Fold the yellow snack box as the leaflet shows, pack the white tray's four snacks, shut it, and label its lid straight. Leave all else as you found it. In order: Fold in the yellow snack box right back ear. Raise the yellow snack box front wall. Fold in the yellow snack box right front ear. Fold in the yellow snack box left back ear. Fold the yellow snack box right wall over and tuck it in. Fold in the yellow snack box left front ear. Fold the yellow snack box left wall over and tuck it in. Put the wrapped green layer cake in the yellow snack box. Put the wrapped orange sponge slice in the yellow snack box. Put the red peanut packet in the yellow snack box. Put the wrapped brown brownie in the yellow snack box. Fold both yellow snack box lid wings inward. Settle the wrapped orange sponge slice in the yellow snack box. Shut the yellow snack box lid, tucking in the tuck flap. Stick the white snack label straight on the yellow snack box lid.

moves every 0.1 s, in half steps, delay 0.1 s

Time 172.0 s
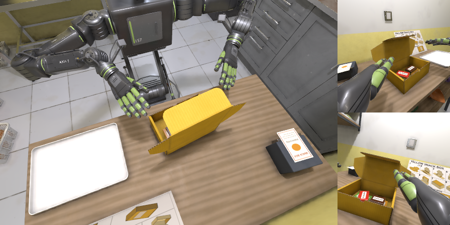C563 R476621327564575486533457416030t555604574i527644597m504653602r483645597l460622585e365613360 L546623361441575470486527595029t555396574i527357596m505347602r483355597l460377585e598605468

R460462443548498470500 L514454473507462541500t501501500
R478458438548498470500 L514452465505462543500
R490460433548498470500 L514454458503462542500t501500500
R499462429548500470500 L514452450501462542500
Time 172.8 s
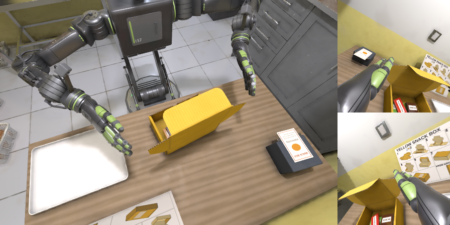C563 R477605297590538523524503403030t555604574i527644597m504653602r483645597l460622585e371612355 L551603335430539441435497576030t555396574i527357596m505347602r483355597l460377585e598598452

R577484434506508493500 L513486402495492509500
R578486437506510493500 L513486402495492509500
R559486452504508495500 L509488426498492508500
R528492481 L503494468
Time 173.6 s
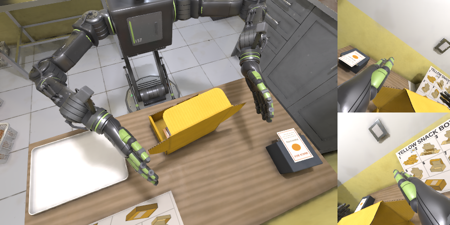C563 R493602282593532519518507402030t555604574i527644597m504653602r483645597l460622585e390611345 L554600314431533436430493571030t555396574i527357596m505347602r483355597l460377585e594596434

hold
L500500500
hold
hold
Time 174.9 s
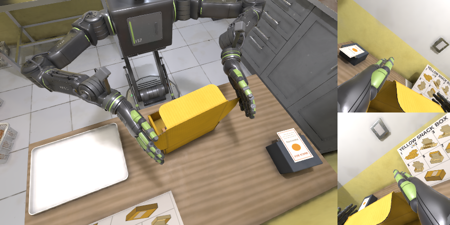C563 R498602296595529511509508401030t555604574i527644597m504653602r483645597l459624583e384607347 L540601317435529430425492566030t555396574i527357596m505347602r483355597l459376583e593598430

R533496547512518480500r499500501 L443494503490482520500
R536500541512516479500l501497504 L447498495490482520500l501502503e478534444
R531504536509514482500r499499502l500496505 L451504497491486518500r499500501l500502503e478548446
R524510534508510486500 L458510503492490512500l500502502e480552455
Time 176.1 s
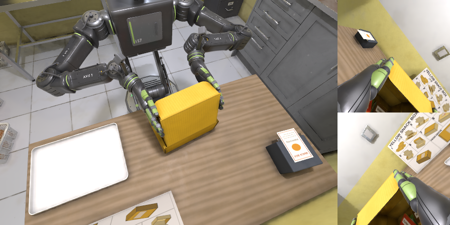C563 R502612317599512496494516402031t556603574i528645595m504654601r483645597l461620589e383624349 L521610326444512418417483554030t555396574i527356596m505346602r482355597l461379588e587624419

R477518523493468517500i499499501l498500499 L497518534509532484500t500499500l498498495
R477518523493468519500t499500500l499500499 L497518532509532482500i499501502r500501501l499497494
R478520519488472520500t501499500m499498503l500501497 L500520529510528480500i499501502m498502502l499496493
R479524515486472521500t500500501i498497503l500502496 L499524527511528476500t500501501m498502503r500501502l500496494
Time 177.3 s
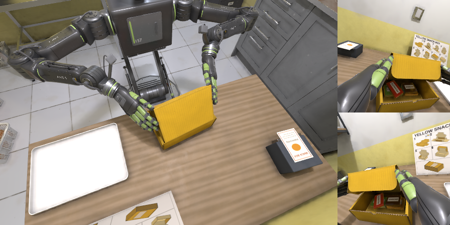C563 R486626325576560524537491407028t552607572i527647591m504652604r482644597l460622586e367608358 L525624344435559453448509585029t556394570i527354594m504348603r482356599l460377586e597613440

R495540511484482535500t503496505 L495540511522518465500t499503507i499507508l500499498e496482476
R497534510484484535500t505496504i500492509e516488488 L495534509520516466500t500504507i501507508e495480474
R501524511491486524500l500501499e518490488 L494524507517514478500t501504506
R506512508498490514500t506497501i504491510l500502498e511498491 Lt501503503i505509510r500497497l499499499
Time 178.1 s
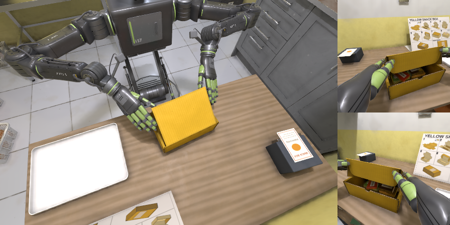C563 R481633326556580519547488412033t557601578i519645594m504654602r482644597l460624584e368605357 L527632349451580466458512590034t553399580i521353593m505346602r483355597l460376585e596609438

Ri510489512 Li506512513
Rt501501497i511488512 Lt502499498i507512512r500499498l500499499
Rt500502497i511488513 Lt502498496i507513514r500499498
Rt498503497i512487513 Li507514514
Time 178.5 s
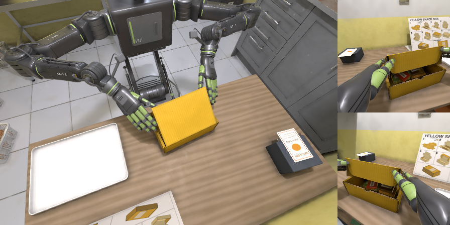C563 R481633326556580519546488412033t559602576i521645595m504654602r482644597l460623585e368605357 L527632349451580466458512590033t555398579i523354593m505346602r483357600l460377586e596609438

Ri510487513 Lt502498495i508513514l500498498
Ri510486513 Li508515515
Rt495503499i511486513 Lt502498496i509515515
R504492499500490508500t496502499 L499494496507510496500t500498496i509516515
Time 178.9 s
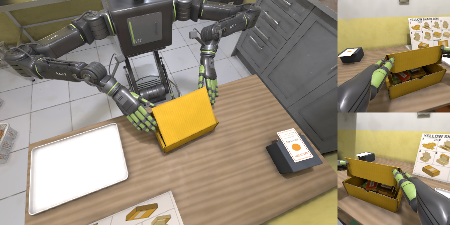C563 R481633325556580519546488412032t560603574i522645595m504654602r482644597l460623585e368605357 L527632348451580466458512590032t557397575i523354594m505346602r483358601l460376584e596609438

R493464479496488520500i512486513 L519470491512516487500i510517516
R485444458490484526500i512486512 L533452485516518482500t500499497i510517515
R480442445487478523500i512489508 L539446478513516483500
R475456443484468518500t493503500i509493505 L527446472513512483500t497498499
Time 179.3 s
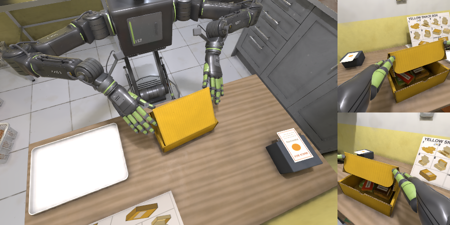C563 R477625318545588517552490415025t558604573i529634606m504654602r482644597l460624585e372600355 L533625346457586474464510593026t561397571i528366606m505347602r483358601l460376584e596603437

R468478451481458515500i507496502 L500442465515504477500t496498500i506502501e474446439
R463496462480452513500t499500501i503498501 L472442459516498473500t496498501i506498498e456432415
R459504468480450513500t501499501i503500500 L452444457518494472500i505496496e438426403
R462508473482450514500i503502498 L441448460519494470500t499501502i505495496
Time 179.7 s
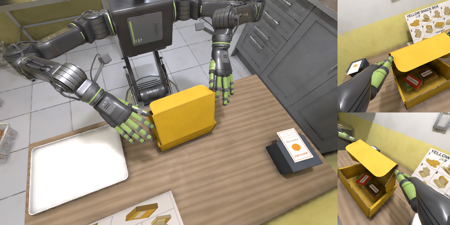C563 R469622307530594516575486435022t554605574i531631608m504654602r482644597l460624585e374600354 L533614338472594483464506593021t554393570i531368608m505347602r483358601l460376584e587591421

R466510474481448515500t501499501i505504497 L437450459519494470500t502503503i504496496
R470512473479448515500i504506495 L435456459519496470500i503496496
R470510473479448515500i504507494 L432458460518498472500t502502503i503497497
R470508475479448517500i504509492 L429470463514500479500t503503503i504499499
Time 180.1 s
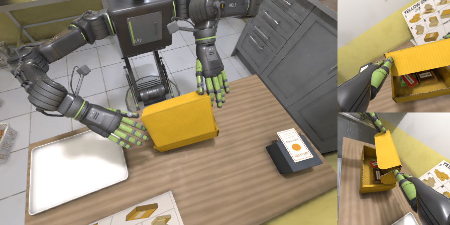C563 R459624299517598509593487467023t555604575i529631608m504654602r482644597l460624585e378602351 L522604330492600495457501590027t554395572i526360601m505347602r483358601l460376584e567577404

R468506474481448517500i503511490 L426488467508502488500t503503503i506499499
R476502481484458512500i503512489 L439504474t502502503e435488465
R494498492492478506500i502512487 L464512488
R506494502498492501500i502514485 Lt501501502i508505505
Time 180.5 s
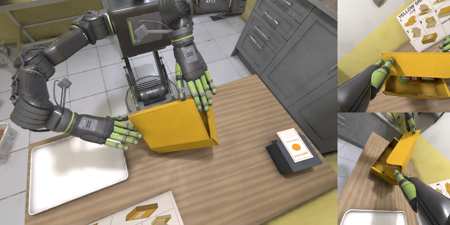C563 R452626294506600500600494499024t555604575i528633608m504654602r482644597l460624585e384602348 L510600323499600497455502589032t555396575i525353592m505347602r483358601l460376584e555573398

R509492505i502515484 Lt502502501i508507507
Ri502515484 Lt503502501
Ri502515482 Li509505506
Ri502515481 Lt502501500i502502503
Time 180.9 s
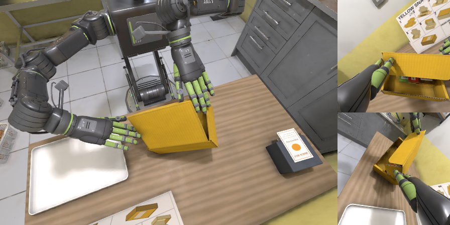C563 R451627293504600500600496500026t555604575i527636606m504654602r482644597l460624585e384602348 L510600323499600496454503589031t555396575i525354592m505347602r483358601l460376584e555573398

Ri503516479 Lt514511506i500509511m500505505r500498498
Ri503516478 Lt523537523i499518520m500518515r501505504l501502502
Ri504516478 Lt512567540i500534529m499534520r503520515l504507508
Ri504516478 L489510503t473587544i502536528m500531516r503524517l508514514
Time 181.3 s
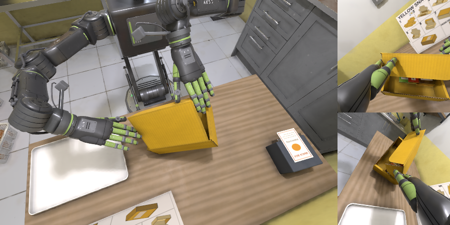C563 R451627293503600500600497500027t555604575i526638604m504654602r482644597l460624585e384602348 L510600323499600496454503589044t574417588i517358599m504358613r484360604l461378587e555573398

Ri505516476 Lt441581528i503528519m501526508r503523513l509514512
Li506518511m502515503r502516507
Lt470527498i507519509r501512504l504506504
Ri508519473 Lt489510497i509520509
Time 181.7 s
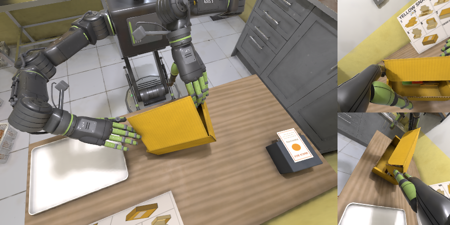C563 R450627293503600500600497499026t555604575i524637603m504654602r482644597l460624585e384602348 L511600323499600496453503588096t526502626i513382618m502390625r487386620l470393600e555573398

Ri508520472 Li509520508l501501501
Ri509520471 Li509517506
Ri510520470 Li510514505m501500500
Ri510520470
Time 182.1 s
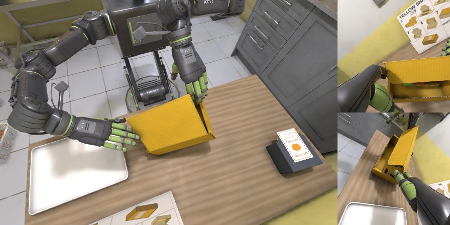C563 R450628293503600501600497499027t555604575i523637602m504654602r482644597l460624585e384602348 L511600323499600496453503588096t516512623i515397624m503394625r487393622l472395602e555573398

Ri511520469 Li510508503
Ri512520469 Li511505502
Ri512521468 Li510503501
R522482510i513521468 Li511502500
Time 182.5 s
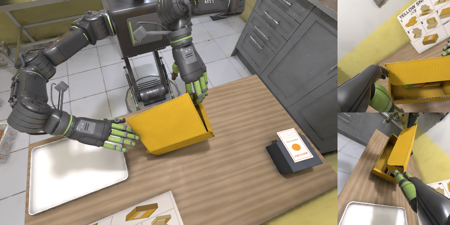C563 R450628293503600501600497498027t555604575i524638601m504654602r482644597l460624585e384602348 L511600323499600497453502588096t515512623i518401626m504394625r487393622l472395602e555573398

Li511500500
Ri514519469 Li511497499
Rm501501499 Li510495498
Ri507509477 Li507492497
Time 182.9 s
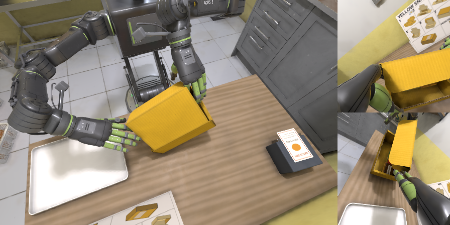C563 R451627293504600501600496499033t556604575i534650587m500654601r482644597l460624585e384602348 L509601323498600498455501589096t515512623i526405627m504394625r487393622l472395602e555573397

Ri501505487m505501498 Li504490497
Ri499503491m505503497 Li502488496
Ri497502496m506501498 Li499488496m501499500
Ri495499504 Li497490496
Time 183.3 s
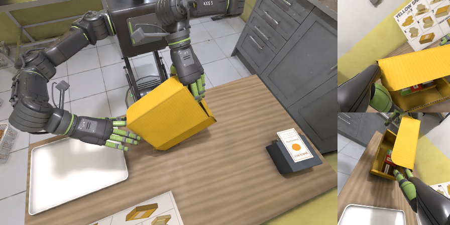C563 R451627293504600500600496499035t556604575i540656574m499653603r482644597l460624585e384602348 L509601323498600499456500590096t515512623i531399626m503394626r487393622l472395602e554573397

Ri493497508m507502498 Li497491496m502499499
Ri494499504m508503496 Li497492497
Ri493500502 Li497492497
Ri493500502m511504495 Li497493497
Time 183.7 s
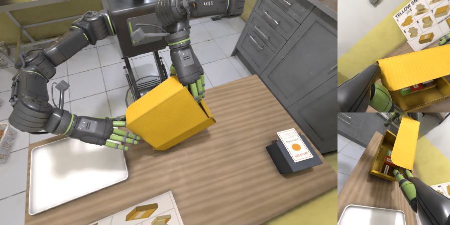C563 R452627293505600500600495500032t556604575i536652583m498650606r482644597l460624585e384602348 L509602323498600499456500590096t515512623i527395624m504394625r487393622l472395602e554573397

Ri492499502m513504494 Li496495498m501499500
Ri493498505m514506492 Li495497498
Ri492495509m512508490 Li496498499
Ri491495508m512509490 Li498499499
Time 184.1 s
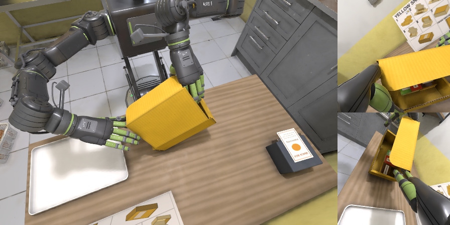C563 R452626293504600500600496499030t556604575i532650588m500648606r482644597l460624585e384602348 L509602323499600500457500590096t515512623i521391623m505393625r487393622l472395602e554573397

Ri491496505m513509489 Lm500499500
Ri492498503m514509489 Li501499499
Ri494500499 Li501499500
Ri496501498m512508490 Li502500500m499500500
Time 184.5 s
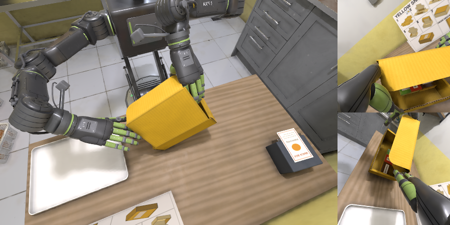C563 R451627293504600500600496499027t556604575i524641599m504650604r482644597l460624585e384602348 L509602323499600499456500590096t515512623i519393623m505393625r487393622l472395602e554573397

Ri498501499m510508490 Li502501500m499501500
Ri499504496m508502496 Li502502501
Rm507500499 Li502503501
Ri500506493 Li502504501
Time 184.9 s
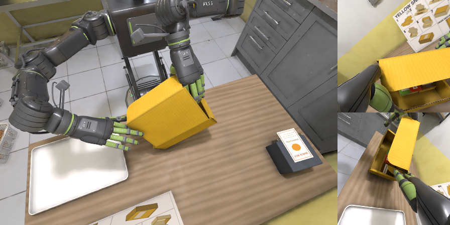C563 R452626293504600500600496500028t556604575i521637604m510657596r482644597l460624585e384602348 L509602323499600499457500590096t515512623i520395624m504393625r487393622l472395602e554573397

Ri501507492m506499501 Li502505501
Ri501508491m505499501 Li502506502
Ri502508492m504498502 Li502506502
Ri503509490m503497503 Li501505502
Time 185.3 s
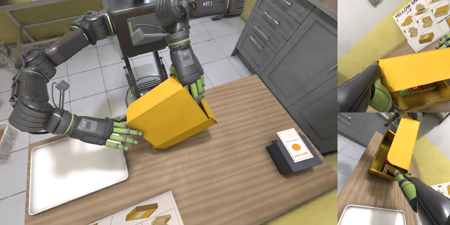C563 R452627293505600500600495500029t556604575i522637603m511658596r482644597l460624585e384602348 L509602323499600499456500590096t515512623i521401625m504393625r487393622l472395602e554573397

Ri503510489m502497504
Ri504510488m501497505 Li501500500
Ri505511487m500496505 Li501497499
Ri506511486m500497505 Li501496499
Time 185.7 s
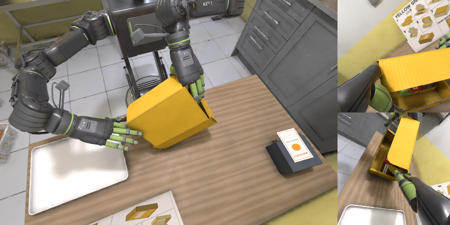C563 R452627293504600500600496500029t556604575i523639602m510658597r482644597l460624585e384602348 L509602323499600499457500590096t515512623i521407627m504393625r487393622l472395602e554573397

Ri506512485m499497504 Li500495499
Ri507512484m498496505
Ri508511485m498497504 Li500496499
Ri508511485m497497503 Li500496499
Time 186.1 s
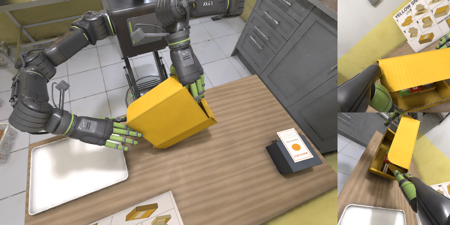C563 R451627293504600500600496499029t556604575i523640601m508655600r482644597l460624585e384602348 L509601323499600499456500590096t515512623i521404627m504393625r487393622l472395602e555573397

Ri508511485m497498502
Ri507512483 Li500496499
Ri506511483 Lm501500500
Ri503509484m502501499 Li500497499
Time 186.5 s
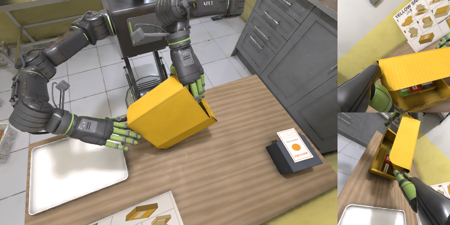C563 R452627293504600500600496500029t556604575i531645595m502652604r482644597l460624585e384602348 L509601323498600499456500590096t515512623i521402626m503394625r487393622l472395602e554573397

Ri501506489m504502498
Ri499505492m504503496 Lm502500501
Ri498504494m505504496 Li500498500
Ri497503495m506504495 Li500499500
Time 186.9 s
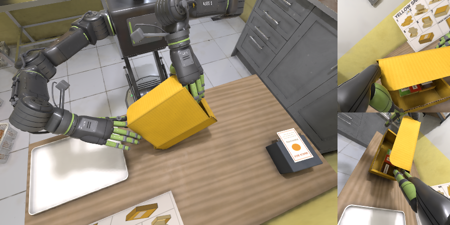C563 R452626293504600500600496500031t556604575i534650587m501650605r482644597l460624585e384602348 L509601323499600499456500590096t515512623i521401626m503394625r487393622l472395602e554573397

Ri495502497 Lm501500500
Ri494501499m507505494 Li501499499
Ri493500499m508505495 Li501498499
Ri493499500 Lm501500499
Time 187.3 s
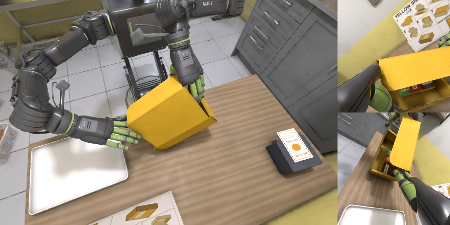C563 R452626293504600500600496500031t556604575i534650587m501650605r482644597l460624585e384602348 L509601323499600499456500590096t515512623i520402626m504394626r487393622l472395602e554573397

Ri493498502m509506493
Ri493499500m510507491
Ri492500498m510508490 Li501499500
Ri493501497m511507491 Lm500498500
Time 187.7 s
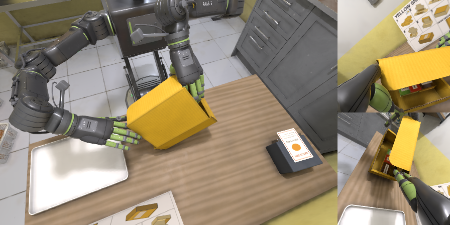C563 R452626293504600500600496500029t556604575i529645595m502650605r482644597l460624585e384602348 L509602323499600499457500590096t515512623i521401626m504395625r487393622l472395602e554573397

Ri494502496 Li501500500
Ri496504493m511507491 Li501501500
Ri497505491 Li501502500
Ri498506489 Li500502501
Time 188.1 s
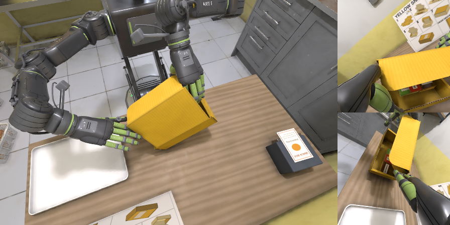C563 R451627293504600500600496499028t556604575i524642599m503651604r482644597l460624585e384602348 L509602323499600499456500590096t515512623i521402626m504394626r487393622l472395602e554573397

Ri499507488m511507491 Li500502501
Ri499507488m511507491
Ri500506489 Li501499499m500498499
Ri500506490 Li501497499m501498499
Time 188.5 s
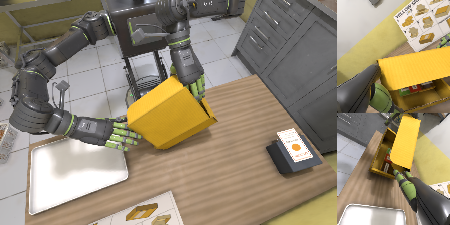C563 R451627293504600501600496499031t556604575i524644595m504655600r482644597l460624585e384602348 L510601323498600499456500590096t515512623i520405627m504394626r487393622l472395602e555573397

Ri501506491
Ri501506492 Li501498500m501498499
Ri501506492m510503495
Ri501506493 Li500499500
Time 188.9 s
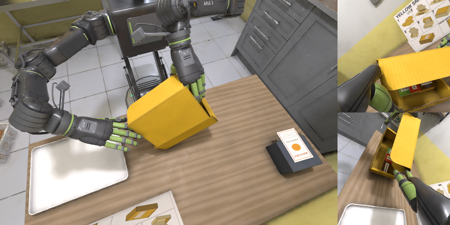C563 R451627293504600500600496499031t556604575i525643594m505656599r482644597l460624585e384602348 L509601323498600499456500590096t515512623i521404626m504394625r487393622l472395602e555573397

Li500498499m501497499
Ri501506494m509502495 Li500497499
Rm508502495
hold
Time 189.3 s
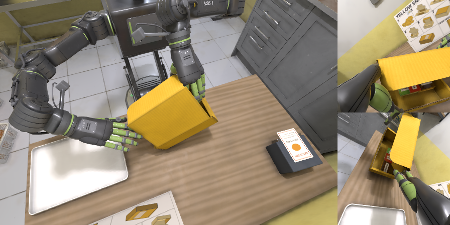C563 R451627293504600500600496499030t556604575i526644595m506655600r482644597l460624585e384602348 L509601323498600499456500590096t515512623i521403626m504393625r487393622l472395602e555573397

Ri501505494
Rm507503496
Ri501505495 Li501499500
Ri500504496m507503497 Lm500499500
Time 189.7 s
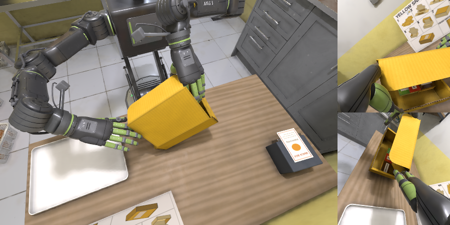C563 R451627293504600501600496499030t556604575i527643596m506654600r482644597l460624585e384602348 L509601323498600499456500590096t515512623i521403626m504393625r487393622l472395602e555573397

Ri500505495m507505494
Ri500505493m506504496 Li501500500
Rm506503496
Ri501506492
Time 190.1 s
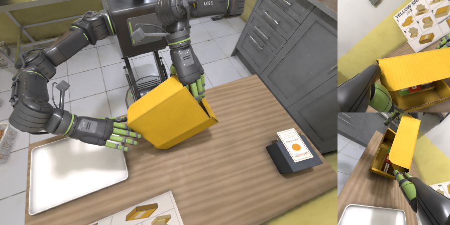C563 R451627293504600501600496499030t556604575i527643597m506654601r482644597l460624585e384602348 L509601323498600499456500590096t515512623i521402626m504392625r487393622l472395602e555573397

Ri501506493 Li500501500
Rm505503495 Lm500500501
Ri500506492m505500499 Li500499500m500501501
Ri500507491m505503494
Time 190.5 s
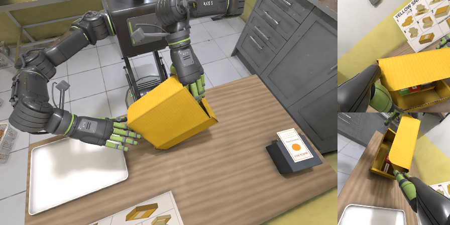C563 R451627293504600500600496499029t556604575i527643598m506653602r482644597l460624585e384602348 L509601323498600499456500590096t515512623i521404626m504392625r487393622l472395602e555573397

Ri500507490 Lm500501500
Ri500507490m504505492
Rm504505492
Rm504505492 Lm500500499
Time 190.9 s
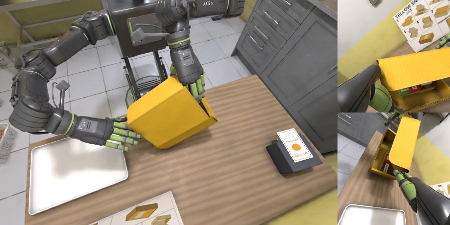C563 R451627293504600500600496499029t556604575i526642598m505653603r482644597l460624585e384602348 L509601323499600499456500590096t515512623i520403627m504394626r487393622l472395602e555573397

Ri501508490m504504492 Li501498499
Rm504504492
Rm504502494
Ri502507490m504503493
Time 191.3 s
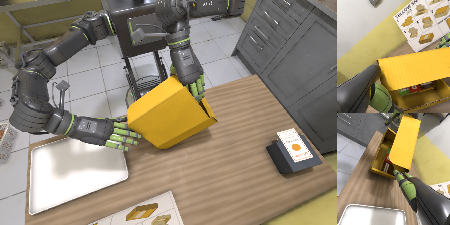C563 R451627293504600500600496499030t556604575i526644597m505654601r482644597l460624585e384602348 L509601323498600499456500590096t515512623i521404626m504394625r487393622l472395602e555573397

Ri502507490m504503495
hold
Rm503501499 Li500499500m501499500
Ri499504493m503501500
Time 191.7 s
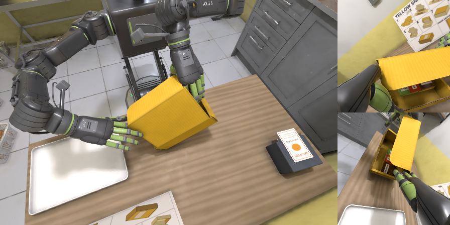C563 R452627293504600500600496500032t556604575i528646594m506656595r482644597l460624585e384602348 L509601323499600499456500590096t515512623i521403626m504394625r487393622l472395602e554573397

Ri498504494m502500501 Li500500501
Ri498504495m503500502 Li500501500
Ri498504494 Li501501500
Rm504499502
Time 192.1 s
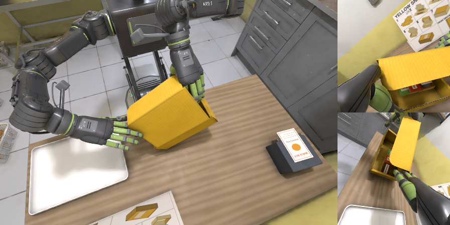C563 R452626293504600500600496500032t556604575i529646594m504656597r482644597l460624585e384602348 L509602323499600499457500590096t515512623i520404627m504393625r487393622l472395602e554573397

Ri497502496 Li501499500
Ri496501498m504499502 Lm500500501
Ri496501498m504499502
Ri496501498m505499502 Li501498500
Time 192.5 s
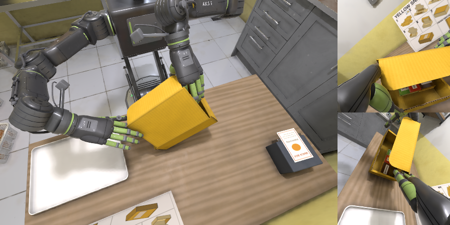C563 R452626294505600500600495500031t556604575i528644597m503655599r482644597l460624585e384602348 L509602323499600499457500590096t515512623i521404627m504393625r487393622l472395602e554573397

Ri496505491m505499502 Li501497499
Ri496506490m505499502
Ri496507489m506498502 Li500497499m500500499
Ri496506489 Li500496499
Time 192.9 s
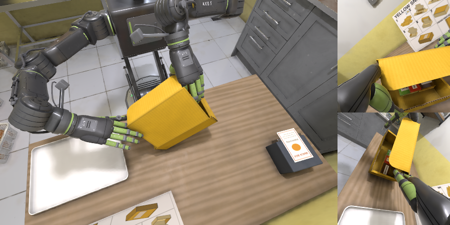C563 R452626294505600500600495500030t556604575i527642599m503655600r482644597l460624585e384602348 L509602323499600499457500590096t515512623i521404626m504393626r487393622l472395602e554573397

hold
Ri497504492m506498503
Ri498507488m507497504
Ri498509487m507496506 Li500498500
